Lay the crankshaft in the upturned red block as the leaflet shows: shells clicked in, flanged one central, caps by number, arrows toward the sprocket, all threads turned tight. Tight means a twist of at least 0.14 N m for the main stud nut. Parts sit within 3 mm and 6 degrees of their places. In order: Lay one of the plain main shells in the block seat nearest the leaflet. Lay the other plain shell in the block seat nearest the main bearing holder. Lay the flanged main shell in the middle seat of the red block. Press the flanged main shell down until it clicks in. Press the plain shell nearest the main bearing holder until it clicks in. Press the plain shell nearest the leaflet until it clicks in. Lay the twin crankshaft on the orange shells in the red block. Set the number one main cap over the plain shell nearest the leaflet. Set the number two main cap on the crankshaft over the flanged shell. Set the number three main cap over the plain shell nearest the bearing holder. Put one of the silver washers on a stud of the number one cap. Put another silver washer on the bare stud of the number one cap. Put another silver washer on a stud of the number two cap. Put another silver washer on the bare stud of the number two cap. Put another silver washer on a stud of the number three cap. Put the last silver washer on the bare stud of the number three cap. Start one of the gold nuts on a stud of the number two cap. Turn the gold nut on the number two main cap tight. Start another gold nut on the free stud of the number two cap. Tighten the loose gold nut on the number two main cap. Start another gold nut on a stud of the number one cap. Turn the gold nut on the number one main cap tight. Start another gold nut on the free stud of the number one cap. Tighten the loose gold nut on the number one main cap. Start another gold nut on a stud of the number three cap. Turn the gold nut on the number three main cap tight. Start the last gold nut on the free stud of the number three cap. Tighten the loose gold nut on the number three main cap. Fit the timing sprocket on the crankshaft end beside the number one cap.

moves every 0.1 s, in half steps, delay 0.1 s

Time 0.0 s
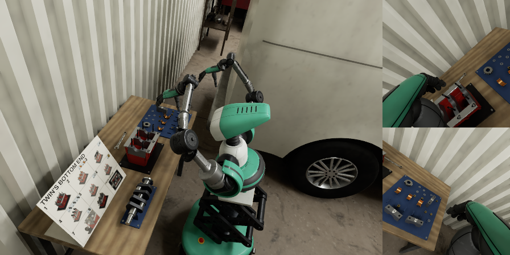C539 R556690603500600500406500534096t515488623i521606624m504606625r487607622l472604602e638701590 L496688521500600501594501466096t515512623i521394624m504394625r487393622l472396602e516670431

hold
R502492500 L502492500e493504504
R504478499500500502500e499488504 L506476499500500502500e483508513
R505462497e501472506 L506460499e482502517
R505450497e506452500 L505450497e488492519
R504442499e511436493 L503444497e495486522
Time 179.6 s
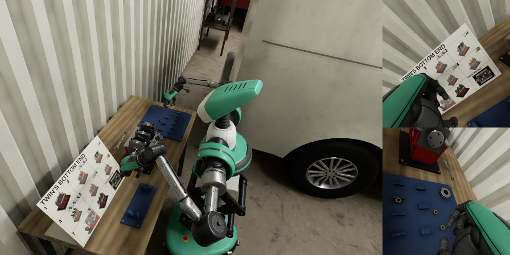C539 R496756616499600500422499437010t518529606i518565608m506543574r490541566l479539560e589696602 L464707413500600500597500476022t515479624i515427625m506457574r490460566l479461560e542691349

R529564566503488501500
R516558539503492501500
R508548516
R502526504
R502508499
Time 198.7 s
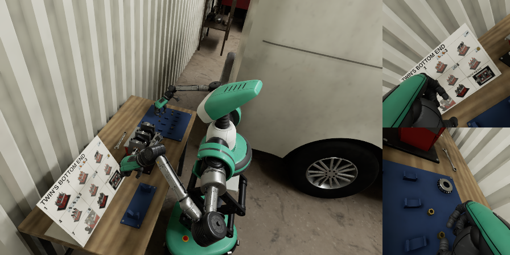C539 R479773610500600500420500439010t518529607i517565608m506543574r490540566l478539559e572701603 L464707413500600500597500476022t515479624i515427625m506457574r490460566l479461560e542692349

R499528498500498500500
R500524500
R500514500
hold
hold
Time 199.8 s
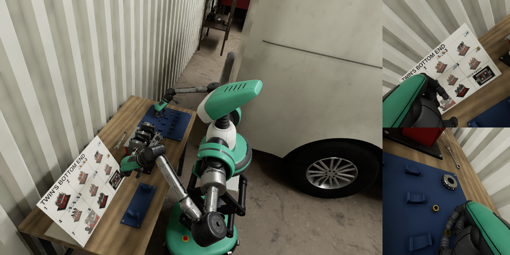C539 R478779609500600500421500439003t518533607i518560608m506543574r490540566l478539559e570703602 L464707413500600500597500476022t515479624i515427625m506457574r490460566l479461560e542692349

Rt500500498i500499499m500500499r500500499l500500499
Rt501503497i501497498m500500497r500500497l501500497
R501494502
R501482502t500504499i500496498m500500497r500500497l501501497
R498462496i501495498m500500497r500500497l501501497
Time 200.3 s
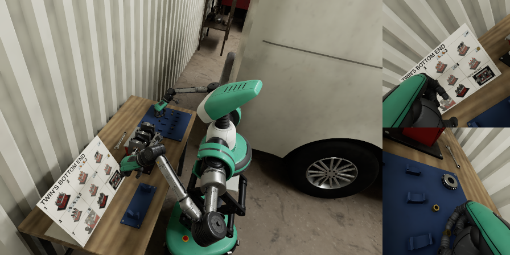C539 R479779610500600500421500439002t518534605i519558607m506543572r490540563l479539557e570703602 L464707413500600500597500476022t515479624i515427625m506457574r490460566l479461560e542692349

R497444493500496500500m500500497
R494432478500486500500i501495498m500500497r500500497l500500498
R488424455500474500500m500500497r500501497l500500498
R482422433500462500500
R478422415500452500500m500500497r500501498l500501498
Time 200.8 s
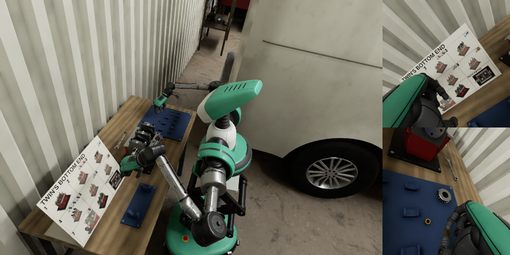C539 R477763605499600500428500431002t518534606i519558608m506543567r490540559l479540554e571700603 L464707413500600500597500476022t515479624i515427625m506457574r490460566l479461560e542692349

R475422406499446498500e450484493
R474422404499444498500e439482489
R474422404500444500500m500501498r499501499l500501499e433482485
R476424403500444500500e426484480
R474426402499444498500e420482471
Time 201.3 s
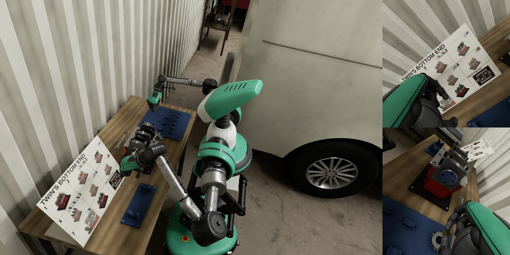C539 R471742580499600501469500405002t518534606i519558608m506544564r490541557l479541552e558696601 L464707413500600500597500476022t515479624i515427625m506457574r490460566l479461560e542691349

R474430402499444498500m500501499r500501499e414478463
R473440396499442498500e409478452
R472452389499442498500e408480442
R471468383500442500500e408486431
R470484381500444500500e411490420
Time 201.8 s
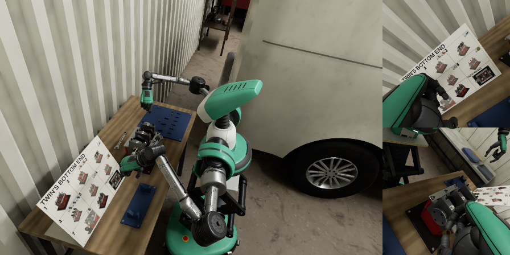C539 R464726555499600500518500402003t518534606i519558608m506545562r490542556l478542551e534690589 L464707413500600500597500476022t515479624i515427625m506457574r490460566l479461560e542691349

R471498383500446500500e415492410
R471506388498448501500e425496403
R475510399498454501500e436498402
R480510415500462500500e450498409
R486514438500472500500
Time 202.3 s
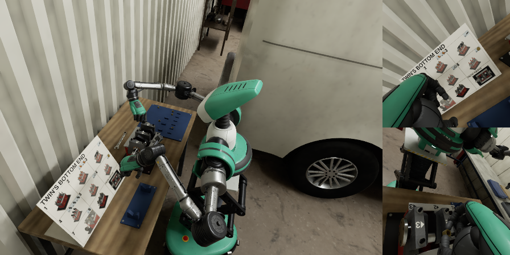C539 R456724523500600499564499424003t518534606i519558608m506545562r490542556l478542551e513688564 L464707413500600500597500476022t515479624i515427625m506457574r490460566l479461560e542691349

R492524464501482502500
R495524485
hold
hold
hold
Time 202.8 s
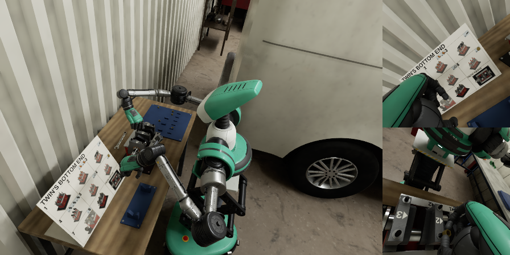C539 R453729511500600499578500437003t518534606i519558608m506545562r490542556l478542551e508690554 L464707413500600500597500476022t515479624i515427625m506457574r490460566l479461560e542692349

hold
R502502499
R502506499499500498500
R500510500
R500510500
R502510499
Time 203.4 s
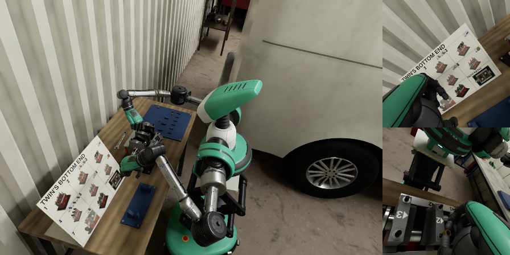C539 R453730511500600499577499437003t518534606i519558608m506545562r490542556l478542551e508690554 L464707413500600500597500476022t515479624i515427625m506457574r490460566l479461560e542692349

R502510499
R500510500
R500510500
R500508500
R500500500
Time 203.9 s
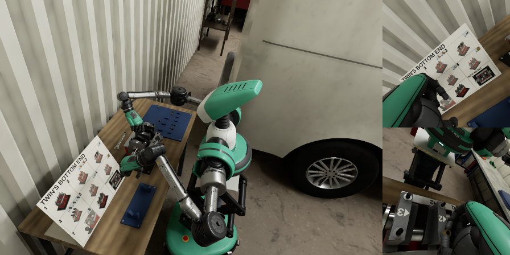C539 R454733511500600499577499437003t518534606i519558607m506545562r490542556l478542551e508692554 L464707413500600500597500476022t515479624i515427625m506457574r490460566l479461560e542692349

hold
hold
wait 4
R500498500500510500500t500507497i501491495m500499502r500500501l500500501
R499498503500524500500t501512494i503486491
R499500503500542500500t501515492i503484489m500500501
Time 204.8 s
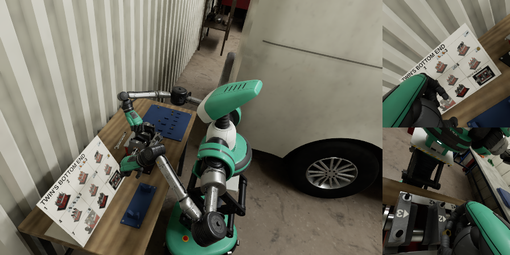C539 R453733511500600499574499433002t518534606i518558608m506545563r490542556l478542551e508692555 L464707413500600500597500476022t515479624i515427625m506457574r490460566l479461560e542692349

R499500503501558502500t502516492i504483489r500501499
R497500504501584502500m500501499l500500499e544502583
R497500504500606500500
R498500505498616501500e571492595
R500500504498618501500
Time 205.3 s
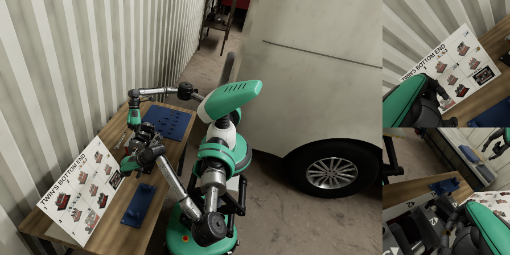C539 R453733511499600501520501402002t518534606i518558608m506545563r490543556l478542551e517693573 L464707413500600500597500476022t515479624i515427625m506457574r490460566l479461560e542692349

R500500504498610501500
R502500504498600501500e547460538
R502500504498594501500
R501500502498592501500
R503500501498592501500
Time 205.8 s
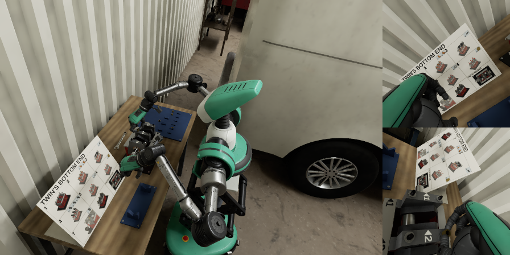C539 R453733512500600501423500436002t519534606i518558608m506545563r490543556l478542551e531685586 L464707413500600500597500476022t515479624i515427625m506457574r490460566l479461560e542691349

R503500501500594500500
R503500501500600500500
R503500501503608501500
R503500501503614501500
R502500499502616499500e437486419
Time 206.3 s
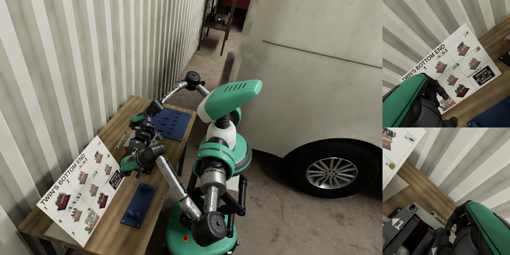C539 R453733512500600500401500515002t519534607i518558608m506545563r490543556l478542551e526677580 L464707413500600500597500476022t515479624i515427625m506457574r490460566l479461560e542691349

R502500499502618499500
R502500499502618499500e447482401
R502500499502618499500e458472398
R502502499502620499500e469472397 Le504494500
R502502499502618499500e479474399
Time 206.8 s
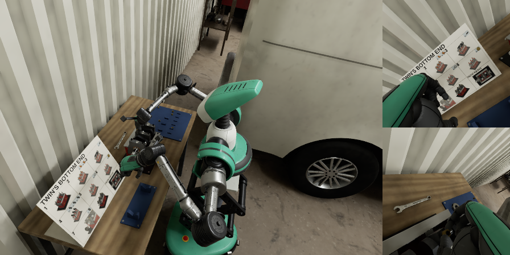C539 R454733512501600499479501598002t519534607i518558608m506545563r490543556l478542551e512673556 L464707413499600500597500476022t515479624i515427625m506457574r490460566l479461560e542691349

R500500500502588499500e487486426
R500500500502540499500t500516491 Le497506499
hold
hold
Rt500515492
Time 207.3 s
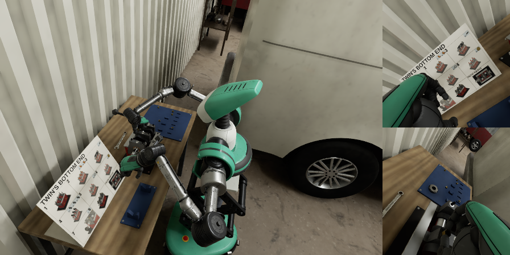C539 R454733511501600500529500596002t518534607i518557608m506545563r490543556l478542551e509670541 L464707413500600500597500476022t515479624i515427625m506457574r490460566l479461560e542692349

R500500500500498500500t500508496i502491495
R500500500498496501500t500499500i500499500
R500500500498492501500i500501500
R500498500500486500500t500498500i499502500
R500498500500472500500t500498500i500503500
R501496502500454500500t500496501i500503500
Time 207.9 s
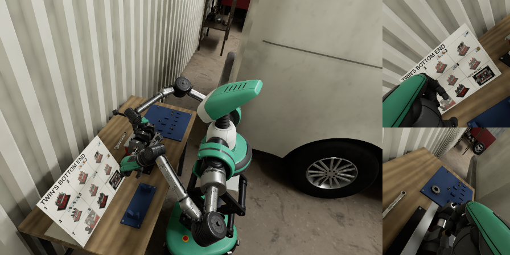C539 R454733511501600499524501597004t518533607i518558608m506545563r490543556l478542551e509669542 L464707413500600500597500476022t515479624i515427625m506457574r490460566l479461560e542692349

R499494503500424500500t500497500i500503500e525468544
R499492503500398500500t500499500i500503500m500499503r500498502l501499502
R500494504500386500500t500501499m500499506r500497504l500499503e545470581
R499496503498382501500r500498506l501498506
R498498501498382501500t499501500m500500506e553500594
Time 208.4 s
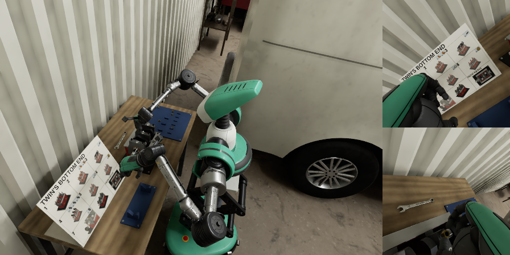C539 R454732512501600500458500591010t518529607i518563608m506545565r490542557l478541552e517662556 L464707413500600500597500476022t515479624i515427625m506457574r490460566l479461560e542692349

R498500501498384501500m500499505r500500503l500500503
R500500500498386501500m500499504r500500502l500500502e554528585
R499498498498390501500m500500503r500500502
R497498499498400501500r500500502l501499502
R496500502498410501500m500500501r500500502l501500501e522538538
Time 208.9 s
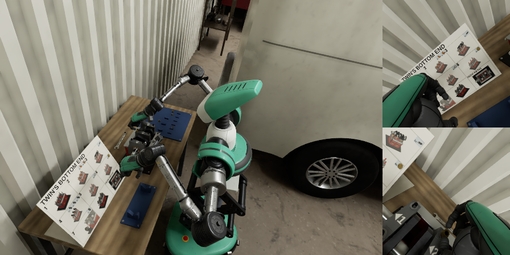C539 R453732512500600501400500494008t517530607i518564608m506543573r490540563l478540558e530667579 L464707413500600500597500476022t515479624i515427625m506457574r490460566l479461560e542692349

R496500502497416499500r500500502l501500501
R497500499497418499500
R497498499497416499500
R497500499497412499500
R499500498497404499500
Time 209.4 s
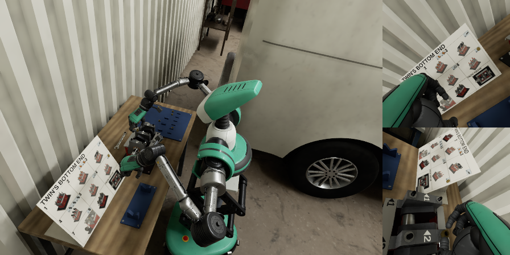C539 R453731512499600502430501428008t517530607i518564608m506543574r490540566l479539559e531679585 L464707413499600500597500476022t515479624i515427625m506457574r490460566l479461560e542692350

R499502498499396498500
R498504496499390498500e437530432
R500506496499384498500
R503506496500382500500
R505508496501394497500e443502394
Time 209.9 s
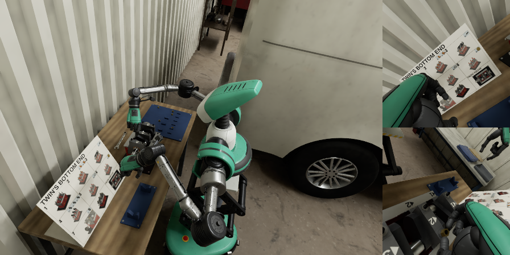C539 R453732512499600499530500404008t517530607i518564608m506543574r490540566l479539559e516689571 L464707413500600500597500476022t515479624i515427625m506457574r490460566l479461560e542692349

R503504496501436497500
R502500499502478499500
R502498504
hold
hold
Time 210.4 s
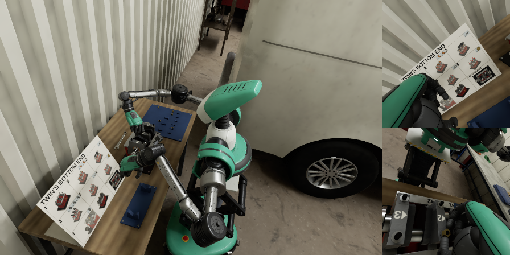C539 R453733511500600498572499431008t517530607i518564608m506543574r490540566l479539559e509690557 L464707413500600500597500476022t515479624i515427625m506457574r490460566l479461560e542692349

Ri499499500
R499500498502502499500t500505500i500495500
R500502500502504499500
R500500500502508499500i501494500
R500500500500514500500t500498499i501494499
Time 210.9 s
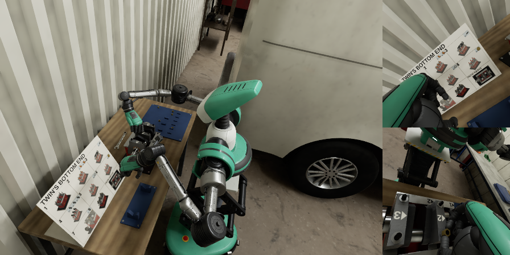C539 R453733511500600499571500430004t517533607i518560608m506543574r490540566l479539559e509690556 L464707413500600500597500476022t515479624i515427625m506457574r490460566l479461560e542692349

R500500500500528500500t501500498i501497498
R501500502500548500500t501508495i501492494m500500497r500500498l500500498
R499500503501578502500t502515492i502488491r500500497e544496579
R497498504501604502500t502516492i503487492m500500497l500500497
R500496504498616501500t503516492i502486492m500500497r500500497e570480591
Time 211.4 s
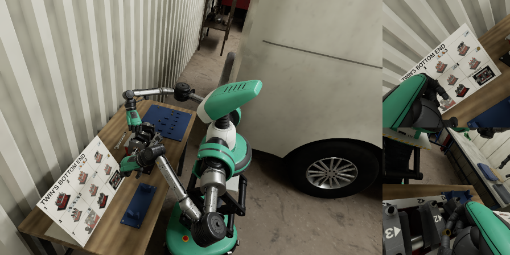C539 R453734511500600501548500412001t517534605i519557607m506543573r490540565l479539558e514690567 L464708412500600500597500476022t515479624i515427625m506457574r490460566l479461560e542692349

R502496504496616502500i499486492m500500497r500500497l501501498
R501496502497606504500m500500497l501501498e561456555
R501498502498596501500m500500497r500500497l501501498e548442532
R501498502498590501500
R503498501499588503500m500500497r500501497l500500498
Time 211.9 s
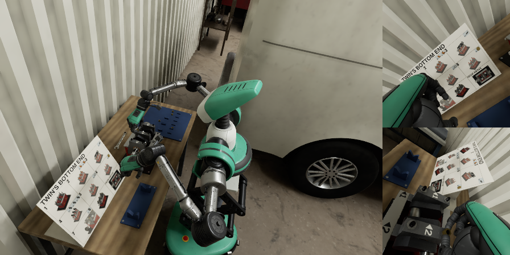C539 R453734512500600501443501418000t517535606i519557607m507544568r490540560l479540555e530680584 L464708413500600500597500476022t515479624i515427625m506457574r490460566l479461560e542692350

R502498499501584502500e510438484
R502498499500586500500m500500497l500500498e497432466
R502498499500588500500m500501498r499501498l500501498
R502498499503592501500
R502498499503602501500e460460430
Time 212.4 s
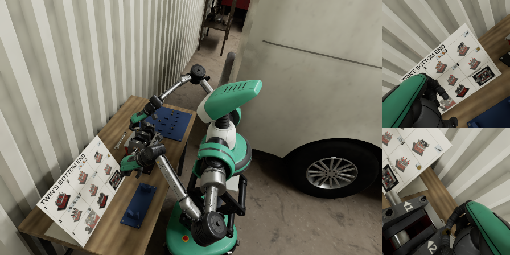C539 R453734512500600499401500486000t517535606i519557607m507544564r490541557l479541552e532665579 L464707413500600500597500476022t515479624i515427625m506457574r490460566l479461560e542692350

R502498499502612499500
R502498499502618499500e446480404
R502498499502618499500
R501498497502618499500e449508402
R499498498502618499500
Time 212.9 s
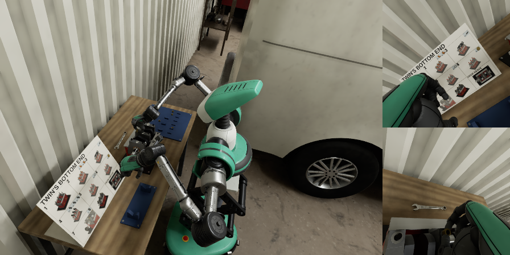C539 R454734512499600498437501578001t518535606i519556607m507544563r490542556l478541551e519659558 L464707412500600500597500476022t515479624i515427625m506457574r490460566l479461560e542692349

R499498498502618499500
R501498497501610497500e464542433
R499498498501570497500
R500498500
R500498500499504498500
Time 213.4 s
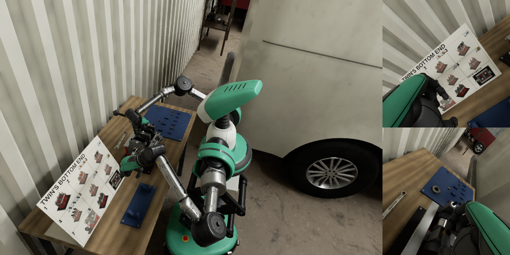C539 R454734511499600500525500597000t517535606i519557607m507544563r490542556l478541551e510666540 L464707413500600500597500476022t515479624i515427625m506457574r490460566l479461560e542692349

hold
hold
R498498501499498498500t502512494i502489493r500501500
R498498501499496498500t501504498i501496498
R498498501499492498500t500499500i500501500r500499500
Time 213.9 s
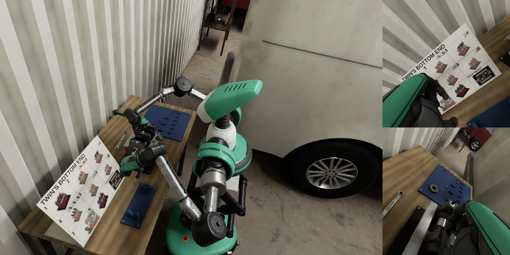C539 R454734511500600500529500596001t517535606i519557607m507544563r490542556l478541551e510667540 L464707413500600500597500476022t515479624i515427625m506457574r490460566l479461560e542692349

R498498501499482498500t500499500r500499500
R499496503500458500500t500498500i499501500
R499494503500432500500t501497500i500501499e523466534
R499492503499408498500t501496499i500503499
R501492502499392498500
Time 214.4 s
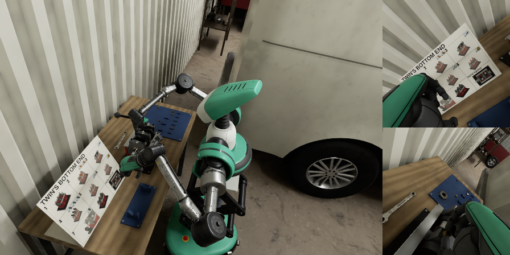C539 R454733512500600500498500600005t517532606i518559608m507544563r490541556l479541551e512663544 L464708413500600500597500476022t515479624i515427625m506457574r490460566l479461560e542692349

R501494502500384500500t500498499e546476584
R499498503500384500500t500501500i500502500m500499504r500499502l500499502
R498500501498384501500t500502501i499502501m500499507r500499506l500498505e553504594
R499500498497384499500m500499507r500499505l500499504
R499498498498390501500m500500506e547530582
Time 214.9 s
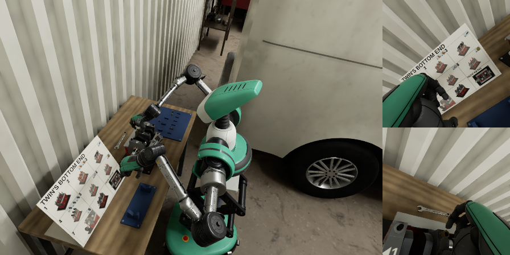C539 R453732512500600501411500546008t517530606i518563607m507543567r490540559l478540553e524659566 L464707413500600500597500476022t515479624i515427625m506457574r490460566l479461560e542692350

R498500501498398501500m500500504r500500502l500500502
R498500501498406501500m500500503r500500502
R498500501497414499500r500500502
R497500499497420499500r500500502l501500502
R497500499497418499500r500500502
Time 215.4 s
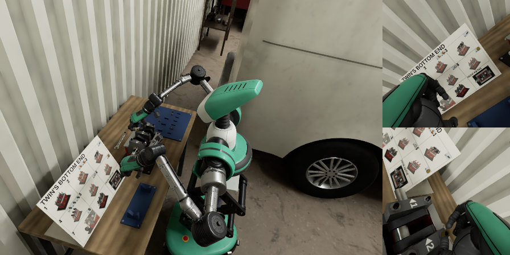C539 R453732512499600502410500455007t517531606i518564608m507543574r490540563l478540557e533669583 L464707413500600500597500476022t515479624i515427625m506457574r490460566l479461560e542692349

R497500499497416499500r500500502
R497502499499412498500l500500501
R499502498499402498500r500500501
R501500497499394498500e440542449
R501502497499388498500
